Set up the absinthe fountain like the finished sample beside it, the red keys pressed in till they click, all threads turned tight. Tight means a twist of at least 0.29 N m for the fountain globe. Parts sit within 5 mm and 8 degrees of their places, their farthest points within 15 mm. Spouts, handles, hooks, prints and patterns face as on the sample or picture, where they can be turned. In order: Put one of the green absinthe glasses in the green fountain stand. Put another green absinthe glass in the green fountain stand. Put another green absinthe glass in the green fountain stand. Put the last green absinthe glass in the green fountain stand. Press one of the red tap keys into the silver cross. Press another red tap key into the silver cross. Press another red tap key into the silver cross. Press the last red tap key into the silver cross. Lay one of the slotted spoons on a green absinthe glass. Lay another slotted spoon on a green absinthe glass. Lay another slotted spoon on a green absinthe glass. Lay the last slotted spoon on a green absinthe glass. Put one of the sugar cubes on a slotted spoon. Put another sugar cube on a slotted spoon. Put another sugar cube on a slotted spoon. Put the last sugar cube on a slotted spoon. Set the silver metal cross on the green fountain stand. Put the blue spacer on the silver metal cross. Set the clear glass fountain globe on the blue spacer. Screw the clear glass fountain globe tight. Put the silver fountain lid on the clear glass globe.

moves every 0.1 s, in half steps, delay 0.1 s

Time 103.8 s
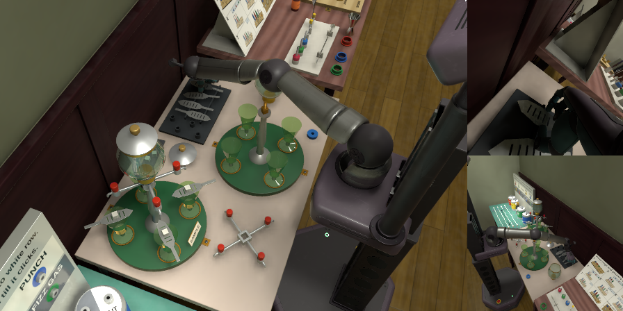C554 R480829570500600500536500593016t517525607i517568608m506544565r491541557l479540552e539740496

R509412435500508500500e507380493
R516412405500510500500r499501499l500501499
R522420380500512500500
R526430367499512498500
R529442357499512498500
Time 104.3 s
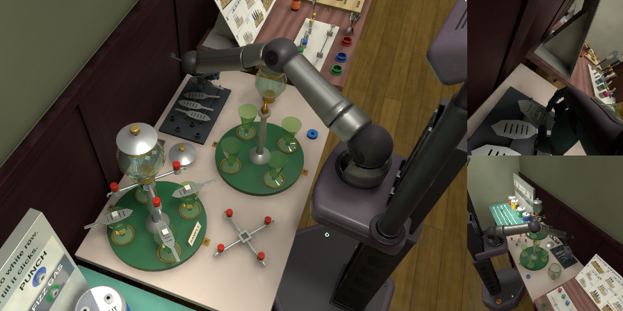C554 R481815560499600500540500592016t517525607i517568608m506545563r490542556l478541551e541718494

R530448354499510498500
R533454352499510498500
R535456351499510498500
R538458352499510498500
R540460353499510498500
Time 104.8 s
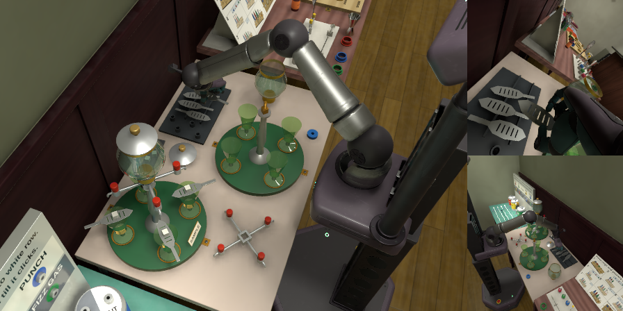C554 R487805533500600500547500588016t517525607i517568608m506545563r490542556l478542551e544697486

R546462354499510498500
R551464355498512501500
R558466358500514500500
R564470359500516500500
R574472365499518498500
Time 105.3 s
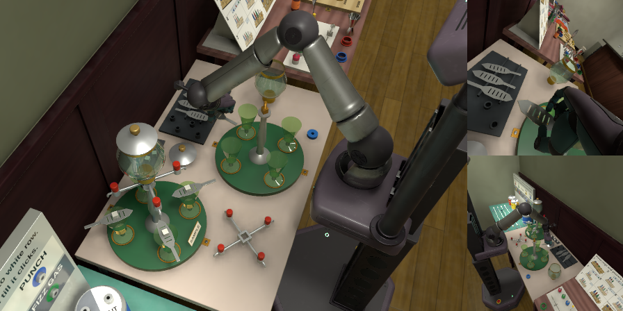C554 R496796502500600501554500584016t517525607i517568608m506545563r490542556l478542551e547683476

R583476368497522499500
R596480377497528499500
R606484387497532499500e526456455
R617490400499536498500
R626496410499540498500
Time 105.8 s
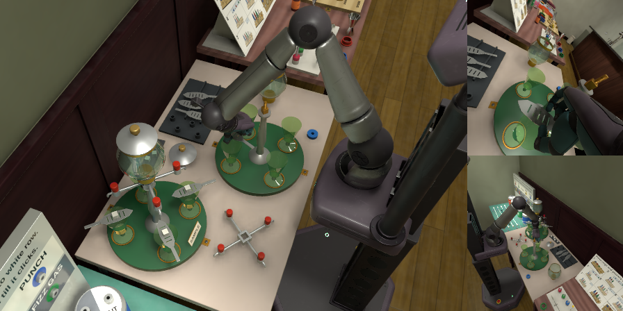C554 R512792477499600500566500575016t517525607i517568608m506545563r490542556l478542551e552673466

R634506424499544498500
R636514435497546499500
R625528451497544499500
R604538464497540499500
R571534477499528498500
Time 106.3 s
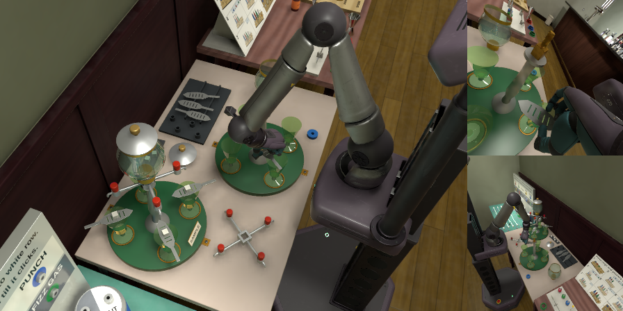C554 R537793462500600500584500553016t517525607i517568608m506545563r490542556l478542551e558667461

R540522489
hold
hold
R504500500500502500500
hold
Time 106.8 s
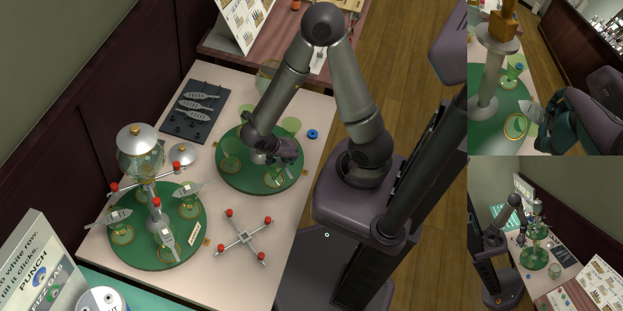C554 R546798459500600500590500543016t517525607i517568608m506545563r490542556l478542551e557668463

hold
R501508502
R499516503500498500500
R499522503
R500520500
hold
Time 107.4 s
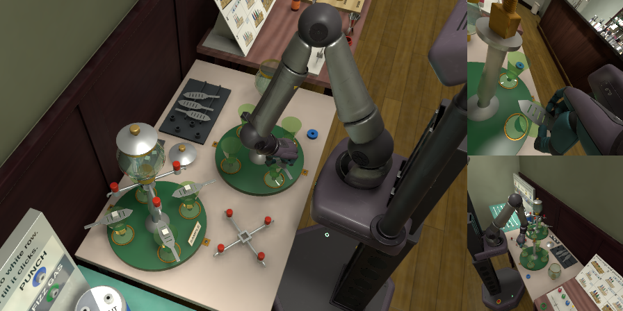C554 R546800460501600500590499543016t517525607i517568608m506545563r490542556l478542551e555670464

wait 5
R501500502
hold
hold
Rt500504498i501496498
Rt499500500i500499500
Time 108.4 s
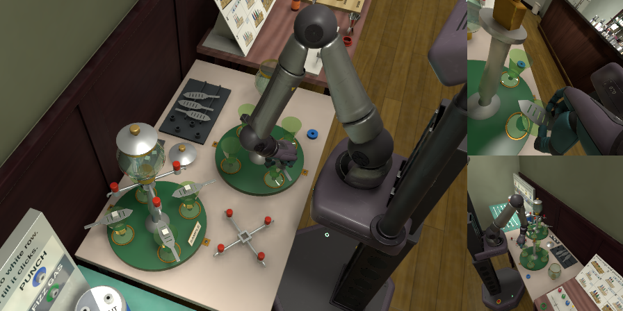C554 R546802460501600500590499543016t517525607i517568608m506545563r490542556l478542551e554671464

Rt500498500i500502500
Rt499495501i499504500
Rt500494500i499507500m500499503r500499502l500499501
Rm500499506r500499506l501497503
Rt500498499r500499505l500499504
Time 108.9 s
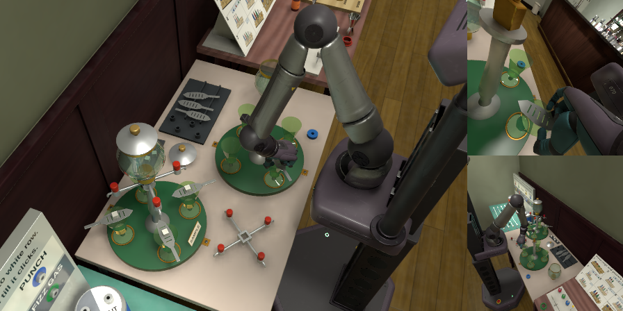C554 R546802460501600500590500543024t516520607i516573608m506544564r490541557l478541551e554671464

Rm500500506l500499503
R503494501m500500506r500500502l500501504
R503482501r500500502l501499504
R503468501r500500502l501499504
R503452501m500500501r500500502
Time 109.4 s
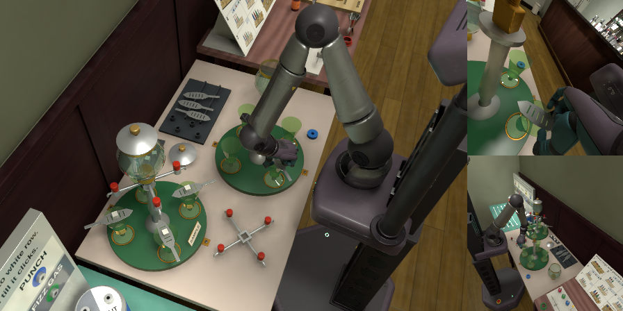C554 R546800460501600500590499543026t516518606i516575608m506543573r490541563l478539558e554670464

R503452501r500500502
R503466501r500500502
hold
hold
Rr500500501
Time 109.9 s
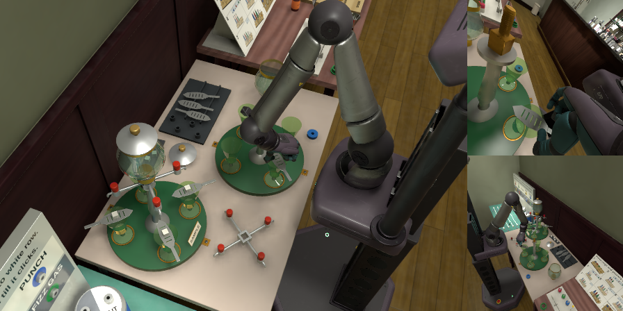C554 R546794460500600500590500543026t516518606i516575608m506543574r490541565l479539559e561666461

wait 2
R473496510500494500500
R439492519500488500500
R401490533500482500500
R381492543500480500500
R368494553501476502500
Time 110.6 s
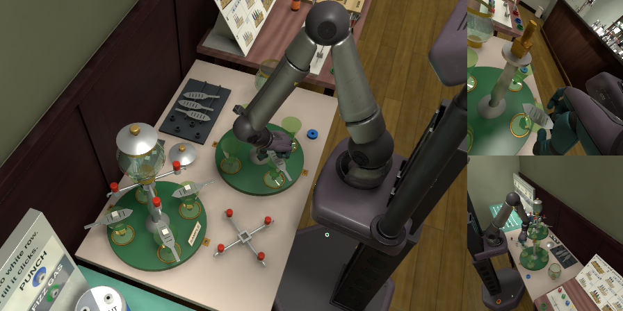C554 R538793462501600500588499547026t516518606i516575608m506543574r490540566l479539559e558667462

R367498559501474502500
R372506570501470502500
R380514584501466502500
R398524601501460502500
R416534615501456502500
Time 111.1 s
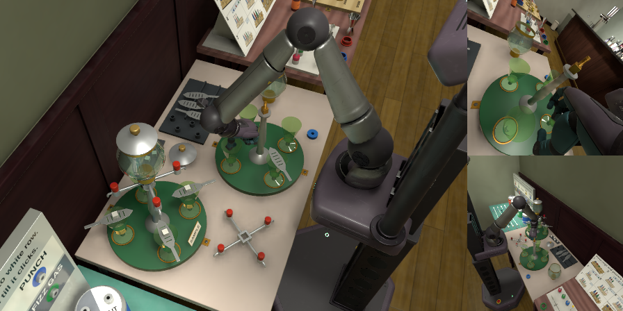C554 R513793474501600500578499562026t516518606i516575608m506543574r490540566l479539559e549676467

R437540626501454502500
R448544633501456502500
R456546638501458502500
R457544640501460502500
R457544640501460502500
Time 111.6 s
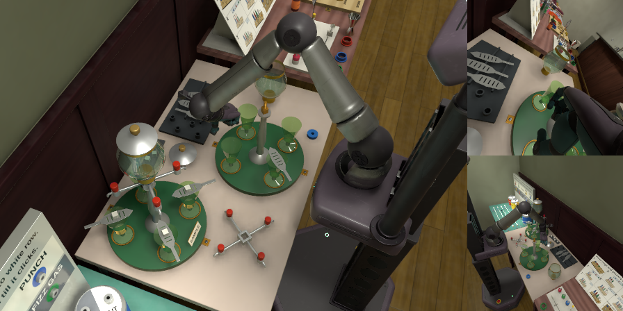C554 R498801498501600500557500582026t516518606i516575608m506543574r490540566l479539559e545685475

R454542639501462502500
R453542637501464502500
R450540637501466502500
R450540637501466502500
R450542637501466502500
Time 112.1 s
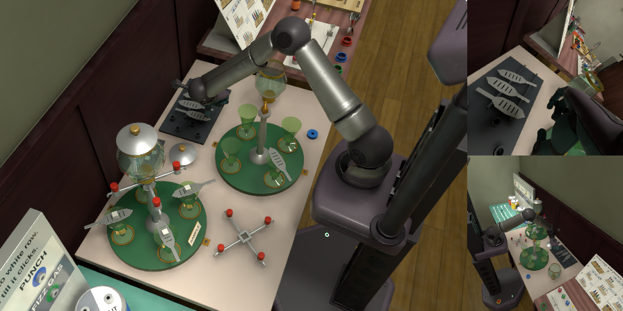C554 R489809524501600500535500594026t516518606i516575608m506543574r490540566l479539559e544696485

R449546635501466502500
R451548629501468502500
R456552612501470502500
R466552589501476502500
R479538558502482503500
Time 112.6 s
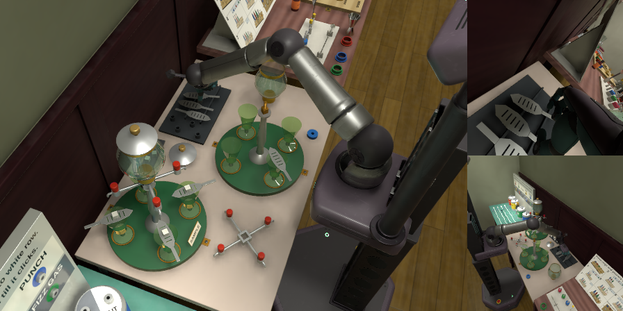C554 R478818550501600499514500599026t516518606i516575608m506543574r490540566l479539559e543714494

hold
hold
hold
R502500499500500500500
hold
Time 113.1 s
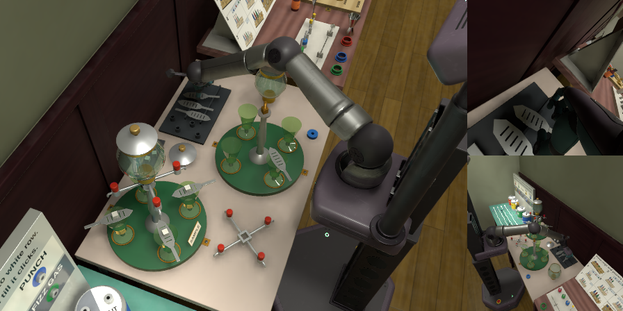C554 R476823557500600500506500600026t516518606i516575608m506543574r490540566l479539559e543721497

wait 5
R501498497
hold
hold
R501512497
R502526496500502500500
R502538496
R503540498
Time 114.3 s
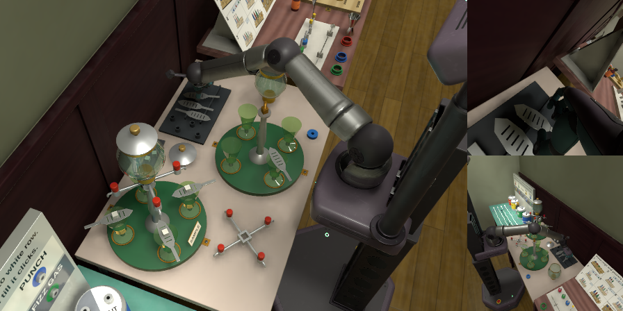C554 R476825557500600500506500600026t516518606i516575608m506543574r490540566l479539559e542722497

R503530498
hold
hold
hold
hold
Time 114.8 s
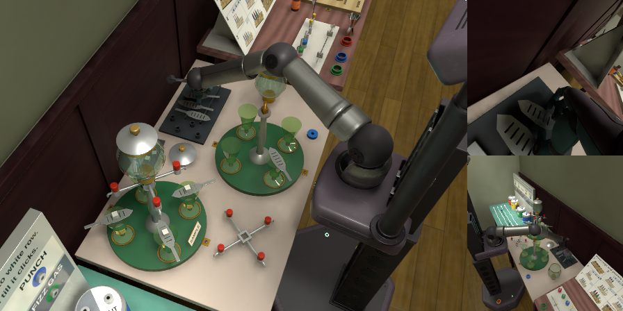C554 R476830557500600500507500600025t516518606i516575608m506543574r490540566l479539559e541726497

hold
Rt501512500i501489500
Rt500502500i500498500
Rt500504499i501496499m500500498r500500498l500501498
Rt500505498i501495498m500500497r500500497l501500497
Ri501494498m500500497r500500497l501501497
Rt501506498i501494498m500500497r500500497l501501497
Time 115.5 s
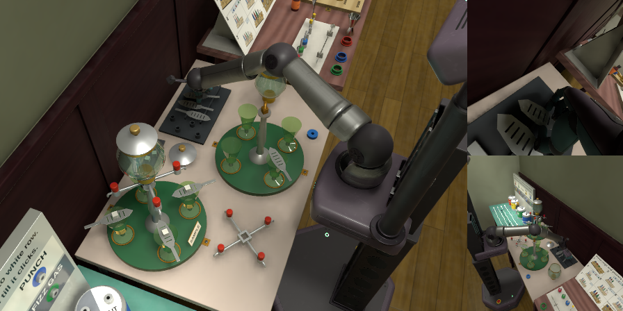C554 R476830556500600500507500600016t517525606i517568607m506543572r490540564l479539558e541727497

Rt501507498i501493498m500500497r500500497
Rm500500497r500500497l500500498
Rt500508498i501492498m500500497r500500497l500500498
Rm500500497l500500498
Ri501492497m500500497r500501497l500501498
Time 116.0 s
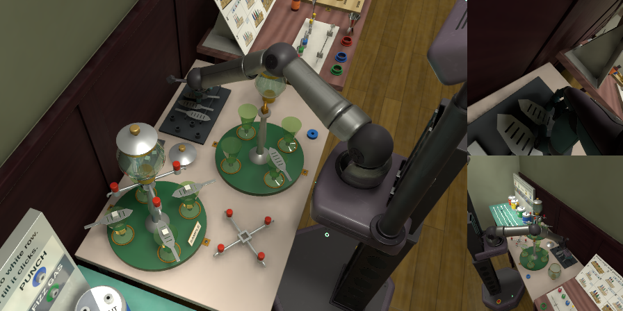C554 R476830556500600500507500600016t517525606i517568607m506544568r490540560l479540554e541726497

hold
Rm500501498r500501498l500501498
hold
hold
R502484499m500501499r500501499
R507468496500498500500
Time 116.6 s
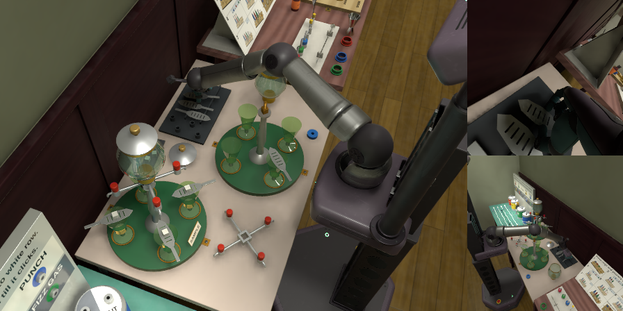C554 R476830557500600500507500600016t517525607i517568608m506545564r490541557l478541551e541726497

R525444487501496502500
R547428473501492502500e534400498
R574416459500488500500e551372492
R595412448500486500500
R609412440500486500500
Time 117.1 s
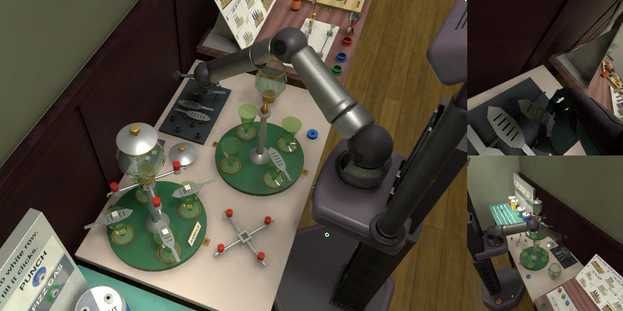C554 R481821554500600500504500600016t517525607i517568608m506545563r490542556l478541551e546713497

R615414436499486498500
R618416432499486498500
R618418429499484498500
R620422428497484499500
R622426427497484499500
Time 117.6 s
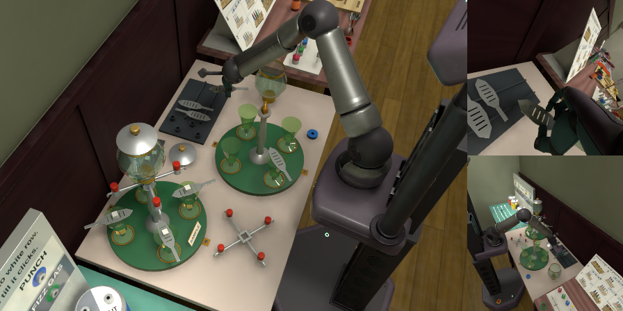C554 R505802540500600501492499600016t517525607i517568608m506545563r490542556l478541551e561686490

R622432424497484499500
R623440421500482500500
R624454416500480500500
R628470414500478500500
R628486411499476498500
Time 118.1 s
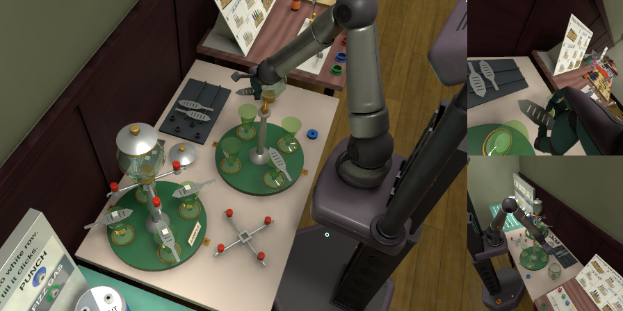C554 R528790525499600501480499598016t517525607i517568608m506545563r490542556l478541551e577667475

R630502410499476498500e581462452
R627516409499474498500e589478476
R621530411497474499500e594492500
R602542422497476499500
R579550437498480501500
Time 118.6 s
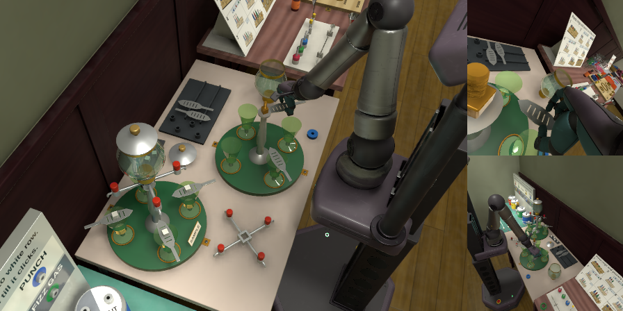C554 R553792508500600500465500594016t517525607i517568608m506545563r490542556l478541551e594659466

R548538461500486500500
R522522479
R506508491500496500500
R501502497
hold
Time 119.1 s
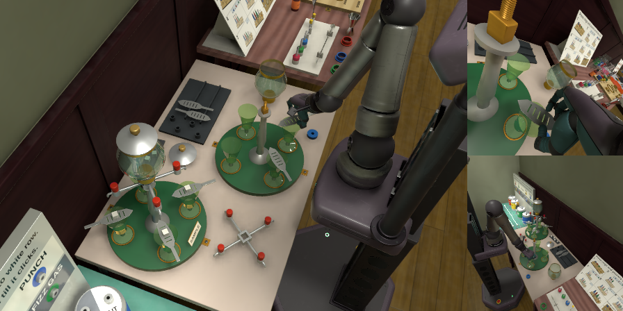C554 R561798502500600500458500591016t517525607i517568608m506545563r490542556l478541551e603663473

hold
R502508499
R502516499
R501522497
R502520499
hold
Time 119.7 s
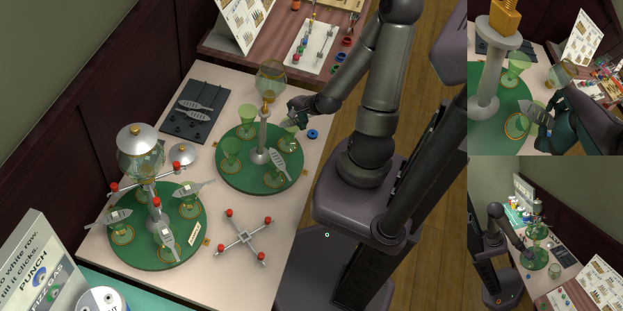C554 R561800502500600500457500591016t517525607i517568608m506545563r490542556l478541551e603665476

hold
hold
hold
Rt499506498i501494498r500501500
Rt500502499i501498499r500501500
Rt500499500i500501500r500499500
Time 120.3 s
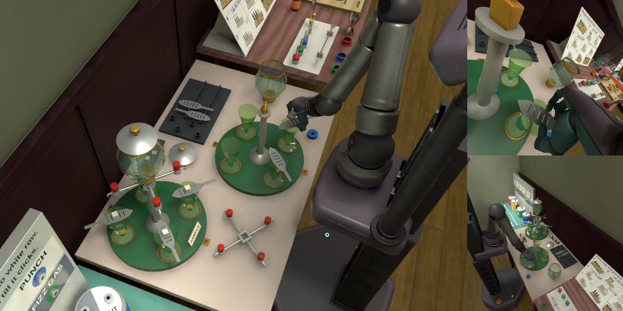C554 R561801502500600500458500591016t517525607i517568608m506545563r490543556l478541551e603666479

Rt500496501i499503500r500499500
Rt499494500i499506500
Ri499506500m500499505r500499504l500500503
Rt500497499m500500506l500499503
Rm500500506r500499507l501498506
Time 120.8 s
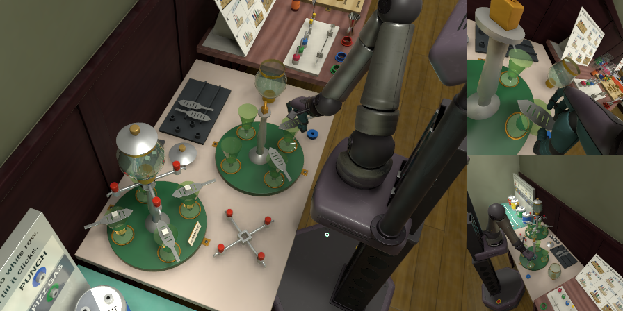C554 R561801502500600500458500591025t516520607i516574608m506545566r490541558l478541552e603666479

R500498500m500500505l500499503
R500490500m500499505r500500504
R499476498m500499504l500500502
R501460497r500500502
R501450497
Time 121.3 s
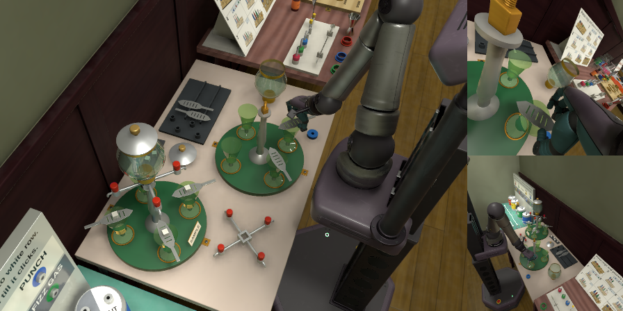C554 R561800502500600500458500591025t517519606i516575608m506544574r490541565l478540557e603665477

R502458499l500500501
Rl500500501
hold
hold
hold
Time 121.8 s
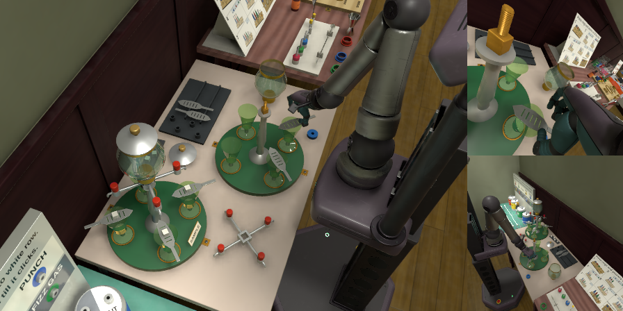C554 R561794502500600500458500591025t517519606i516575608m506544574r490540566l478540559e602659466

hold
hold
hold
R501500502
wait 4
R475492513500508500500
R447486528500516500500
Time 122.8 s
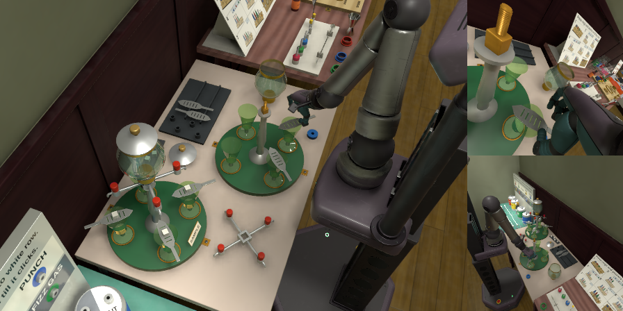C554 R561794502500600500458500591025t517519606i516575608m506544574r490540566l478540559e602659466

R412480545501524502500e424498495
R391480556501528502500e414504502
R377482560501532502500e410514514
R371488561500534500500e410524525
R368498556500536500500e410536541
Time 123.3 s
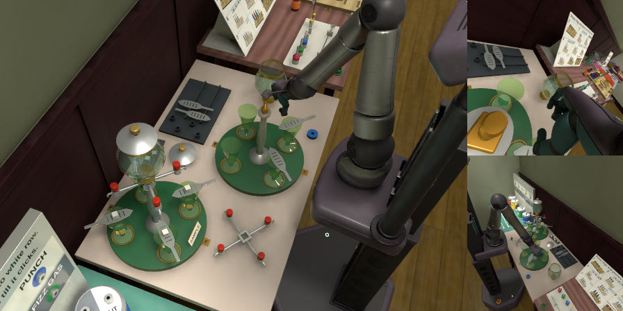C554 R543790512500600500473499596025t517519606i516575608m506544574r490540566l478540559e589659466

R368510553498538501500
R371526547498540501500
R373538541498540501500
R374550536500540500500
R376558532500540500500
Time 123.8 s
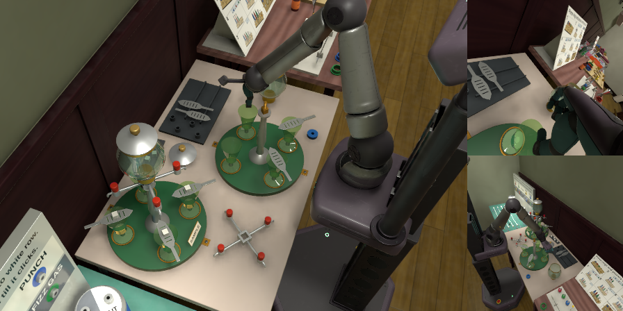C554 R518794522500600500499500600025t517519606i516575608m506544574r490540566l478540559e572669476

R377564529500540500500
R378566526500540500500
R378568524500538500500
R378570524500536500500
R383572523501536502500
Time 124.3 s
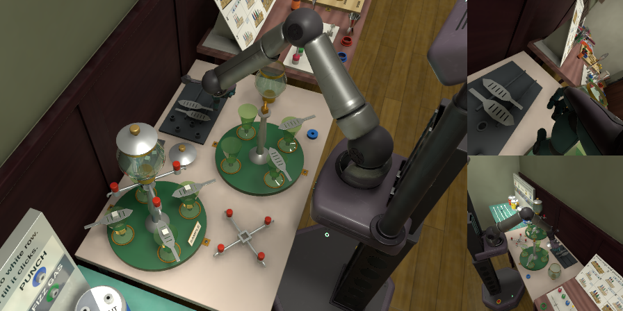C554 R493807528500600499525501597025t517519606i516575608m506544574r490540566l478540559e551689486

R387574523501534502500
R407574517501530502500
R428568514501524502500
R458548507
R480526505
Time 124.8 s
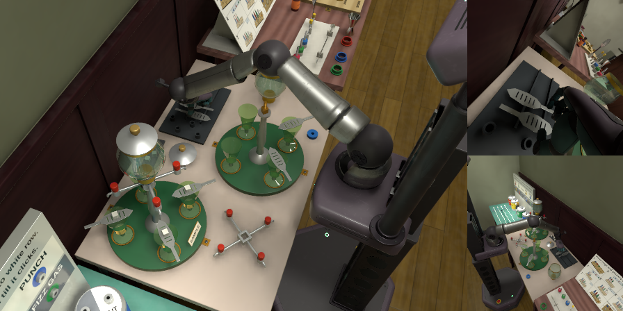C554 R473821532500600499545501590025t517519606i516575608m506544574r490540566l478540559e534715486

hold
hold
hold
hold
R503512501
R504526500500502500500
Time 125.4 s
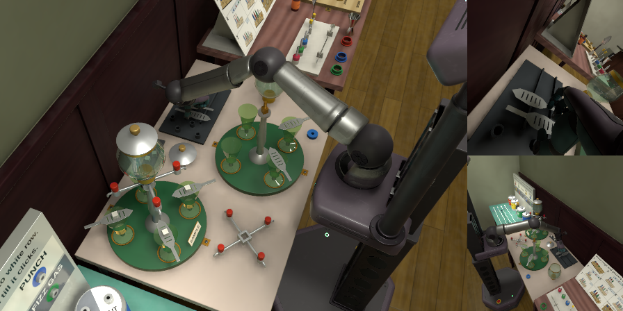C554 R472823532499600500546500589025t517519606i516575608m506544574r490540566l478540559e532721485

R504540500
R502540496
R496530486
R490516476
R492502484
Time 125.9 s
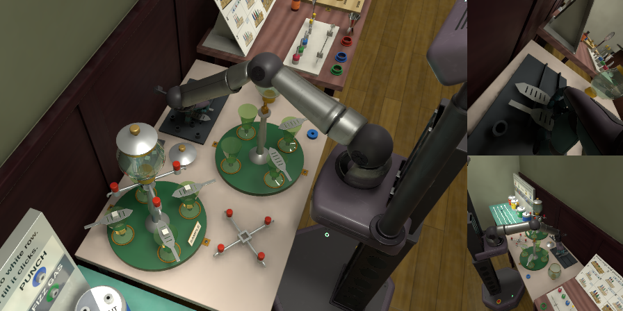C554 R472830531500600500547500588025t517519606i516575608m506544574r490540566l478540559e530726485

R500496500
R506498510
R506500510t499500500
R503502505
hold
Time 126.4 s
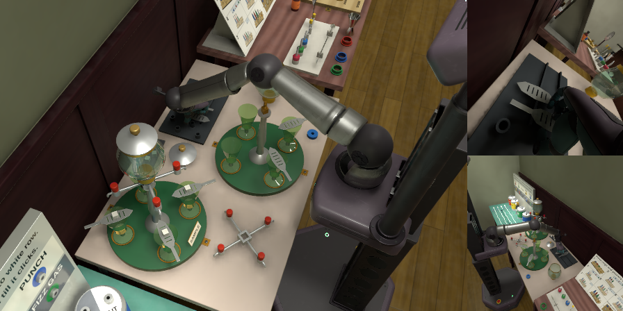C554 R471830531500600500547500588025t516519606i516575608m506544574r490540566l478540559e530726485

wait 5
R503498498
hold
hold
hold
hold
